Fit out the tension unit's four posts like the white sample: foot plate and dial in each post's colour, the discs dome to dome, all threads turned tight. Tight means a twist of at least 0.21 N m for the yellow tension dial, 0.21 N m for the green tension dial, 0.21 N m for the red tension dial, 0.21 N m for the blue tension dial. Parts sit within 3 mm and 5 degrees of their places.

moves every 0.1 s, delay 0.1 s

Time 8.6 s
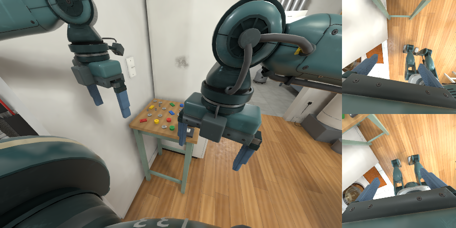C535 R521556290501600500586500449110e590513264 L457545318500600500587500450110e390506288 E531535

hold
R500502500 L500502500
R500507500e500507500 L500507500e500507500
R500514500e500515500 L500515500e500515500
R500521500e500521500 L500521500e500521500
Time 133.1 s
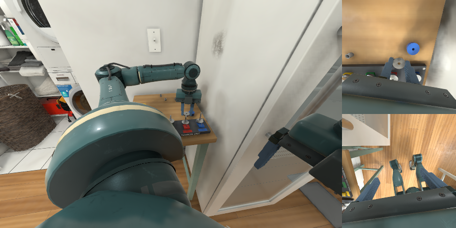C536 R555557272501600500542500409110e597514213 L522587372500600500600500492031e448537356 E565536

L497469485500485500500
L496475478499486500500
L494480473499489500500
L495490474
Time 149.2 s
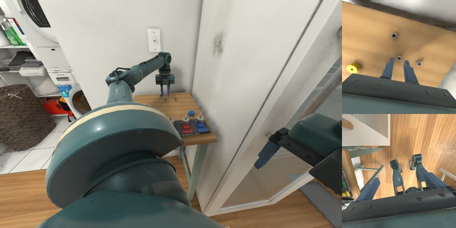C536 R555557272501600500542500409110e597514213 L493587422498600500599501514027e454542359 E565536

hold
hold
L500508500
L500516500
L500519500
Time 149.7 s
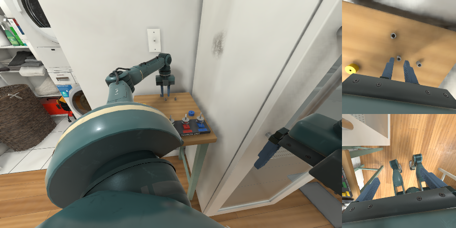C536 R555557272501600500542500409110e597514213 L493589422498600500599501514027e454542359 E565536

L500517500
L500510500
L500504500
hold
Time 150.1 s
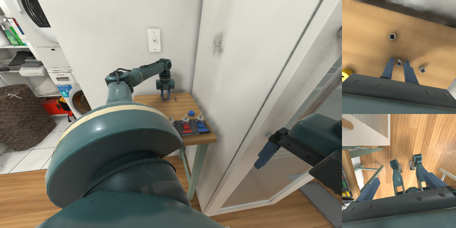C536 R555557272501600500542500409110e597514213 L493595422498600500599501514027e453543358 E565536

L500500500500500499492
hold
hold
L500500500500500500492
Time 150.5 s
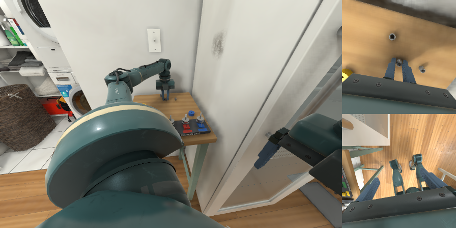C536 R555557272501600500542500409110e597514213 L493595422499600500599501514019e453542358 E565536

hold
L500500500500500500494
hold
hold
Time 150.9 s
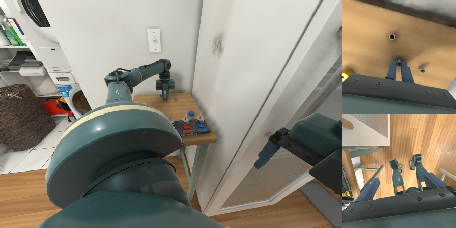C536 R555557272501600500542500409110e597514213 L493595422499600500599501514013e453542358 E565536

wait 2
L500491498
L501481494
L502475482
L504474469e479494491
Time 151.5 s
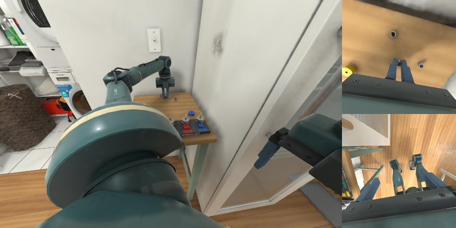C536 R555557272501600500542499409110e597514213 L493590420499600501599500514013e452542358 E565536

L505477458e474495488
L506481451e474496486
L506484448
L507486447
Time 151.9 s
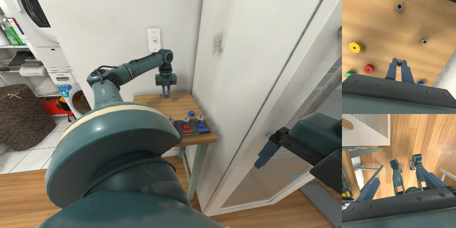C536 R555557272501600500542499409110e597514213 L496581403500600501599500514013e442539353 E565536

L507487448
L507487448
L507487448
L507488447e492501493
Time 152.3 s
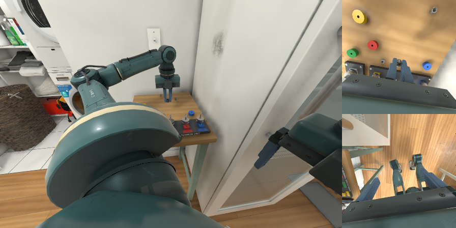C536 R555557272501600500542499409110e597514213 L498575381500600501599500514013e434538347 E565536

L507491447e494499494
L507494449e495494494
L505499459
L504503471
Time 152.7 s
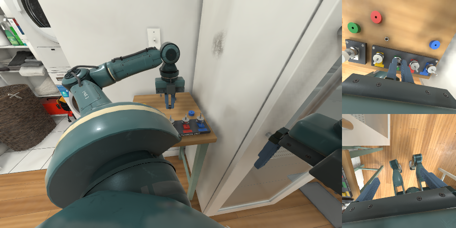C536 R555557272501600500542499409110e597514213 L501572360500600501599500514013e431537344 E565536

L502504485
L501502494
hold
hold
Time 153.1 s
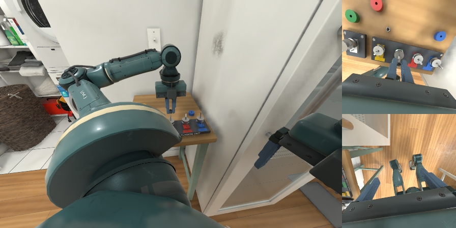C536 R555557272501600500542500409110e597514213 L502573354500600500599500514013e430536343 E565536

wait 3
L500502501
L500504501
L500505500
L500504500
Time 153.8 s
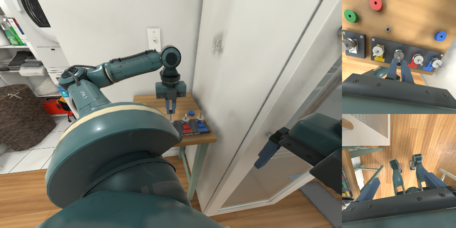C536 R555557272501600500542500409110e597514213 L502574355500600500599500514013e429536343 E565536

L500503500
L500503500
L500504500
L500505500
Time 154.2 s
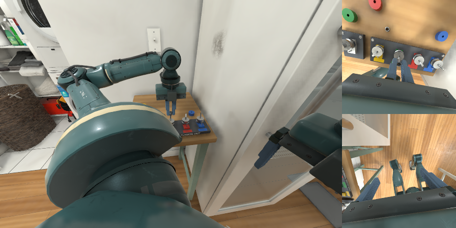C536 R555557272501600500542500409110e597514213 L502575354500600500599500514013e429536342 E565536

hold
hold
hold
L500507500
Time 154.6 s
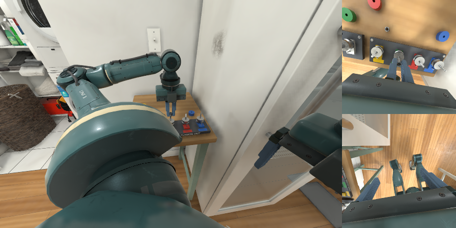C536 R555557272501600500542500409110e597514213 L502576354500600500599500514013e429535342 E565536

L500515500
L500516500
L500513500
L500507500
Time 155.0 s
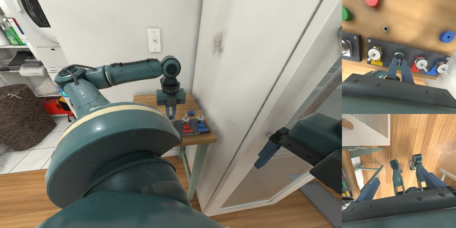C536 R555557272501600500542500409110e597514213 L502581354500600500599500514013e428535341 E565536

hold
hold
L500500500500500500515
hold
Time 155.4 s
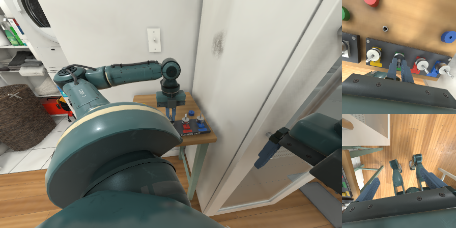C536 R555557272501600500542500409110e597514213 L502583354500600500599500514014e428535341 E565536

hold
hold
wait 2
L500491500
L499481501
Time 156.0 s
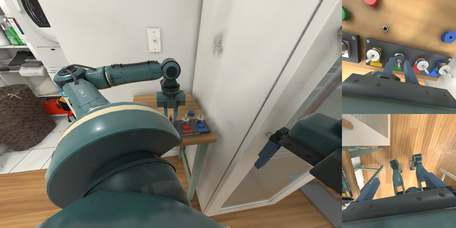C536 R555557272501600500542500409110e597514213 L502583354500600500599500514028e428535341 E565536

L496476504
L490480509e498503498
L481493519e492501491
L473507527e484499483
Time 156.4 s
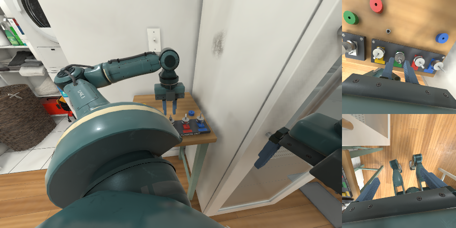C536 R555557272501600500542500409110e597514213 L500574356500600500599500514028e428535341 E565536

L470519529e484497481
L473525527e487498484
L481526519e493498490
L490522510e497498495
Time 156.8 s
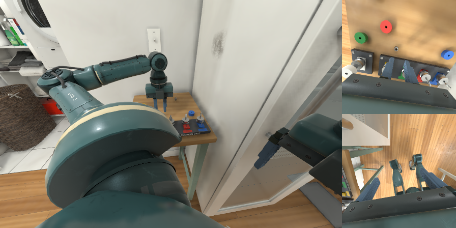C536 R555557272501600500542500409110e597514213 L489581367500600500599500514028e422535334 E565536

L497513503e500500499
hold
L500500500
hold
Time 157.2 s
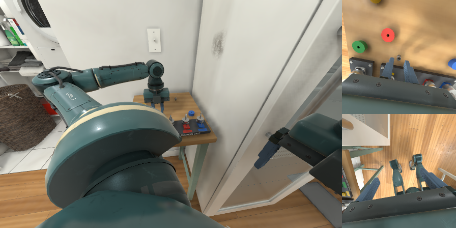C536 R555557272501600500542500409110e597514213 L486587370500600500599500514028e421535333 E565536

hold
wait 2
L500508500
L500516500
L500520500
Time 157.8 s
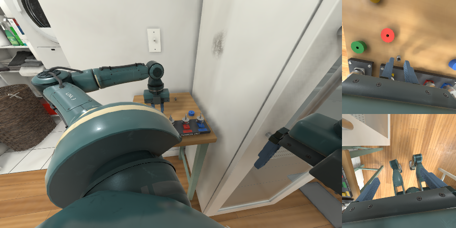C536 R555557272501600500542500409110e597514213 L486589370500600500599500514028e421534333 E565536

L500517500
L500511500
hold
hold
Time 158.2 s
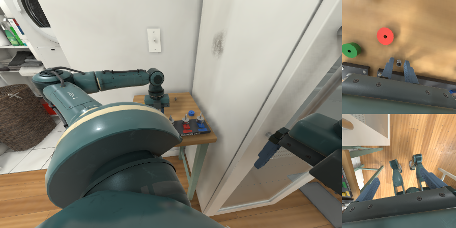C536 R555557272501600500542500409110e597514213 L486595370500600500599500514028e421534333 E565536

L500500500500500500492
hold
L500500500500500500492
L500499500500500500492
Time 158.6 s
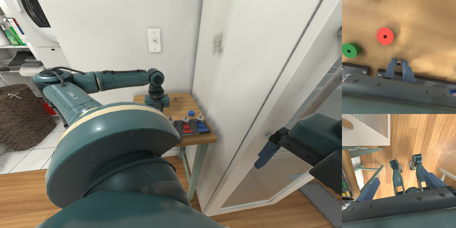C536 R555557272501600500542500409110e597514213 L486595370500600500599500514019e421534333 E565536

hold
L500500500500500500495
hold
L500500500500500500495
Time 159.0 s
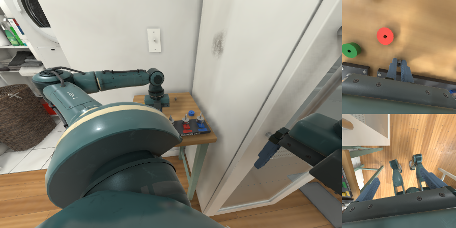C536 R555557272501600500542500409110e597514213 L486595370500600500599500514013e421534333 E565536

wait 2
L499490499
L499478497
L499465490e497502496
L499459481e497502495
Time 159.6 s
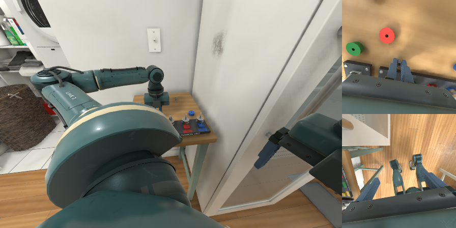C536 R555557272501600500542500409110e597514213 L486590369500600500599500514013e420534332 E565536

L498459472e494499491
L497465466e494488487
L497480468e492489485
L497494474e494493487
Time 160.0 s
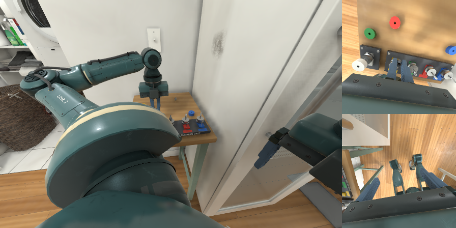C536 R555557272501600500542499409110e597514213 L485574359500600501599500514013e418533328 E565536

L499501485e496500493
Le499499498
hold
hold
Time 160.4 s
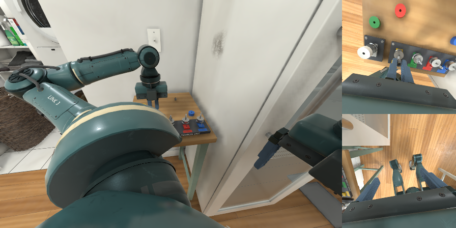C536 R555557272501600500542499409110e597514213 L485573352500600500599500514013e416531325 E565536

hold
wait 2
L499502500
L499504500
L500505500
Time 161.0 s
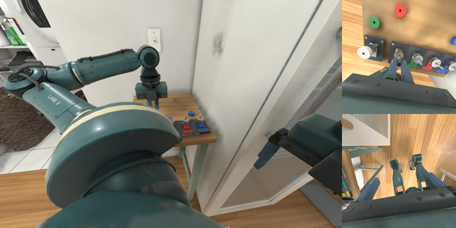C536 R555557272501600500542500409110e597514213 L484573352500600500599500514013e416531324 E565536

L500505500
L500504500
L500503500
L500504500
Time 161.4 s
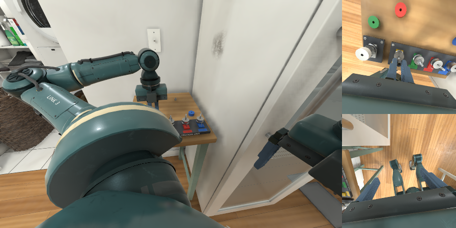C536 R555557272501600500542500409110e597514213 L484575352500600500599500514013e415531324 E565536

L500505500
hold
hold
hold
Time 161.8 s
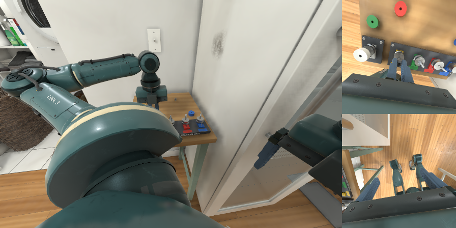C536 R555557272501600500542500409110e597514213 L484577352500600500599500514013e415531324 E565536

L500507500
L500514500
L500516499
L500513499
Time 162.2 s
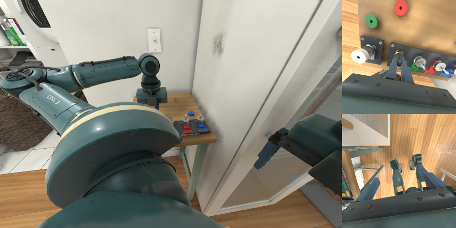C536 R555557272501600500542500409110e597514213 L484580352500600500599500514013e415531323 E565536

L500508500
hold
hold
hold
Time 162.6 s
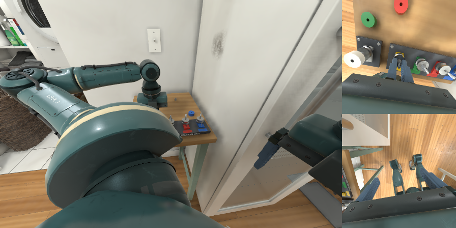C536 R555557272501600500542500409110e597514213 L484583352500600500599500514013e415531323 E565536

L500500500500500500516
hold
hold
hold
hold
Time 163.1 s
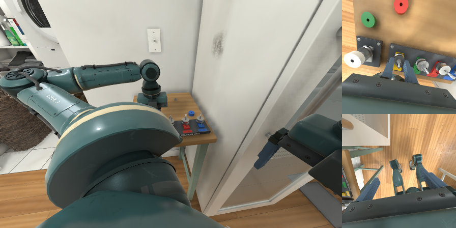C536 R555557272501600500542500409110e597514213 L484583352500600500599500514029e415531323 E565536

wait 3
L500490500
L500480501e502502503
L500475508e504502507
L500476518e507501512
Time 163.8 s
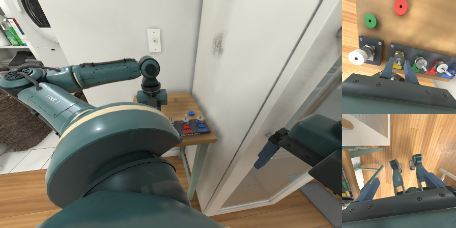C536 R555557272501600500542500409110e597514213 L484579352500600500599500514029e415531323 E565536

L500485533501500501500e510499517
L500494545502500501500
L500502552502500501500
L500505554503500501500
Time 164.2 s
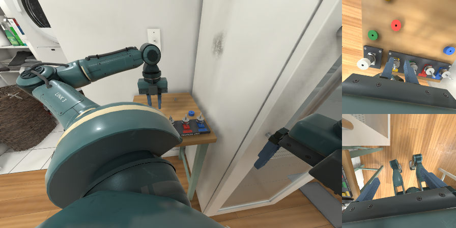C536 R555557272501600500542500409110e597514213 L484572365500600501599500514029e419531330 E565536

L500507554504500501500
L500507555504500500500
L499507556504500500500
L499507555e523510524
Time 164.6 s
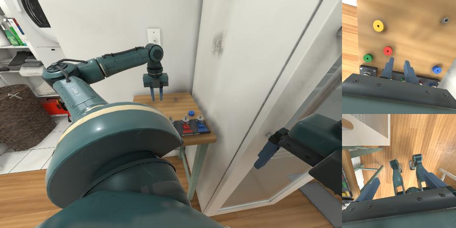C536 R555557272501600500542500409110e597514213 L484575387499600505599501514029e426531339 E565536

L500506555504500501500
L500507555504500501500
L500507556504500501500
L500508555503500500500
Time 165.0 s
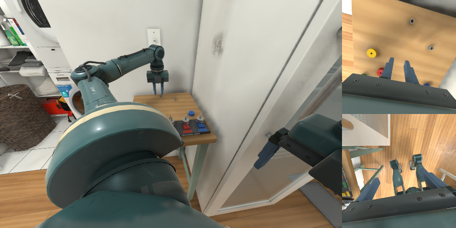C536 R555557272501600500542500409110e597514213 L484577410498600509599501514029e437535349 E565536

L500512553503500500500
L500516548
L500519534
L500518519502500501500
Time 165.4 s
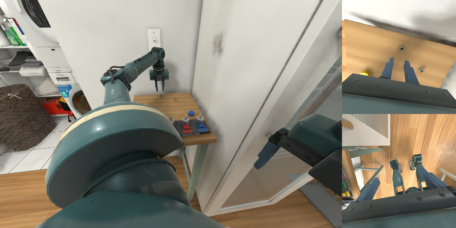C536 R555557272501600500542500409110e597514213 L484582431498599511599501514029e454542358 E565536

L499511509
hold
hold
hold
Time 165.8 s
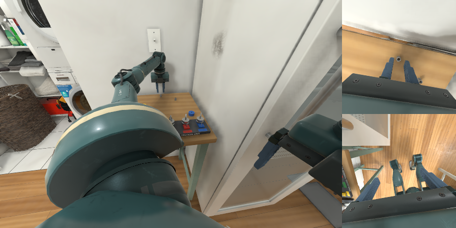C536 R555557272501600500542500409110e597514213 L484587436497599512599501514029e459544360 E565536

hold
hold
hold
L499508500
L499516501
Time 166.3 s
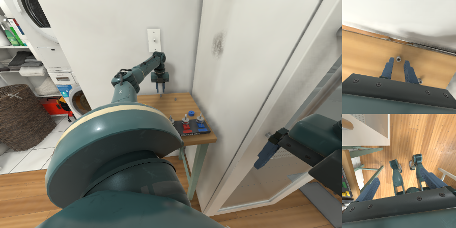C536 R555557272501600500542500409110e597514213 L484587436497599513599501514029e458544360 E565536

L500520501
L500518500
L500511500
hold
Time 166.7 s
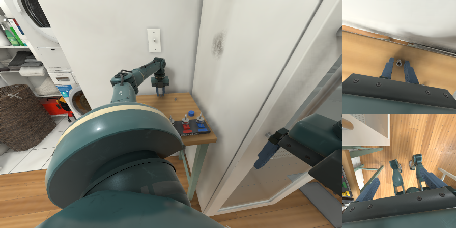C536 R555557272501600500542500409110e597514213 L484595436497599512599502514029e457544360 E565536

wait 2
L500500500500500500492
hold
L500500500500500500492
L500500500500500500492
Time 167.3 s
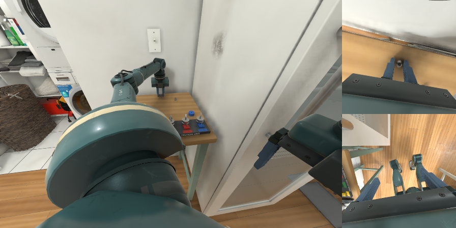C536 R555557272501600500542500409110e597514213 L484595437497599512599501514021e458544360 E565536

hold
L500500500500500500495
hold
L500500500500500500495
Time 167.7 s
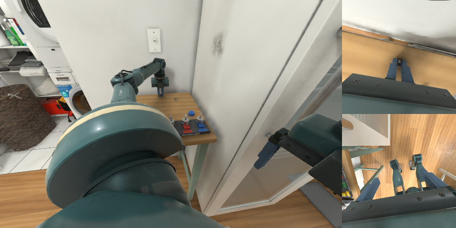C536 R555557272501600500542500409110e597514213 L484595437497599512599501514013e457544360 E565536

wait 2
L501490497
L503480493
L509474481
L515475467
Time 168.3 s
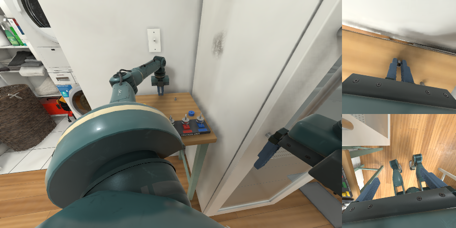C536 R555557272501600500542499409110e597514213 L484591435497599513599501514013e456543359 E565536

L519479455
L521484450
L523488448e479491488
L523489448e485495491
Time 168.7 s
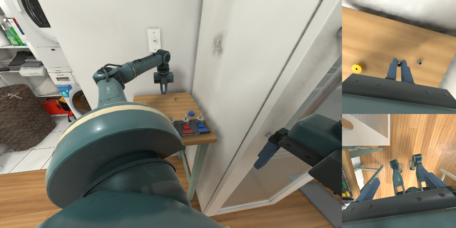C536 R555557272501600500542499409110e597514213 L492582419497599514599501514013e445538354 E565536

L523489448e489497493
L523489448
L523490447
L523490448
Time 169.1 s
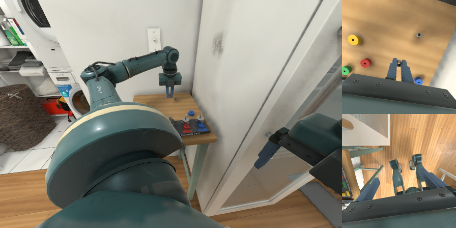C536 R555557272501600500542499409110e597514213 L501577397497599513599501514013e440535351 E565536

L523489448
L524490448
L524493448
L522496450
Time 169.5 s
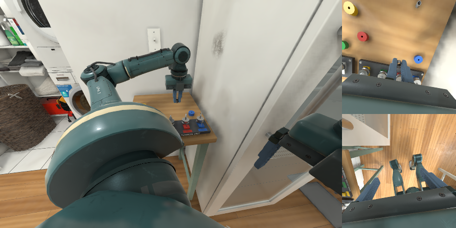C536 R555557272501600500542499409110e597514213 L511573376498599513599501514013e441536352 E565536

L518500459
L514504471
L508504484
hold
